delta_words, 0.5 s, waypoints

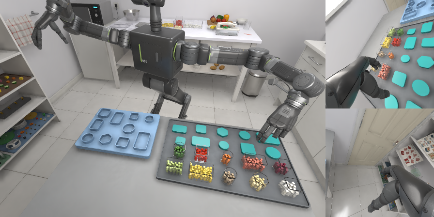R -530 273 801, 0 100 0, -77 0 -63, 96, tips 15 -12 123, 21 106 124, 4 106 125, -13 107 122, -28 104 102. L 419 502 433, -1 100 0, 77 1 63, 76, tips 15 -2 125, 24 -92 126, 7 -92 125, -10 -40 66, -21 -39 60. Base. Camera 644, 0 65 76, 100 0 0

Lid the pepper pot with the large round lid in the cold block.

R right 0t500500500 L right 82 down 70 near 2 cw 3 tipright 1 close 1t500500500i500500500m500500500r500500499l500500500 B500500500
